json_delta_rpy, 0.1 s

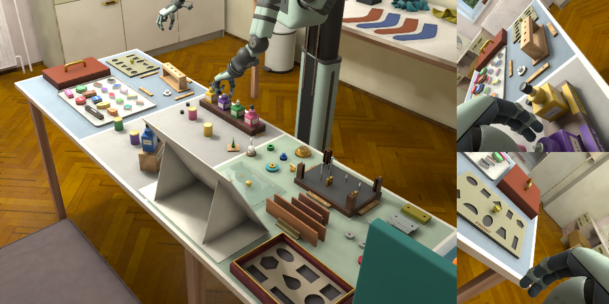R 473 -486 116, 9 -2 -100, 99 -8 9, 24, tips 12 21 105, 20 57 106, 5 58 106, -8 34 55. L 482 223 87, 0 0 -100, -58 81 0, 35, tips 12 -16 104, 20 -63 105, 5 -63 105, -8 -34 55. Base. Camera 1173 1754 942, -35 -75 -56, -91 42 0

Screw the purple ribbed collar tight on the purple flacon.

{"right": {"grip": 0.31}, "left": {"position": {"x": 0.1, "y": -0.5, "z": -3.5}, "grip": 0.39, "thumb": {"thumb_x": -0.1, "thumb_y": -2.9, "thumb_z": 0.0}, "index": {"index_x": 0.0, "index_y": 2.1, "index_z": 0.0}, "middle": {"middle_x": 0.7, "middle_y": 2.8, "middle_z": 0.2}}}
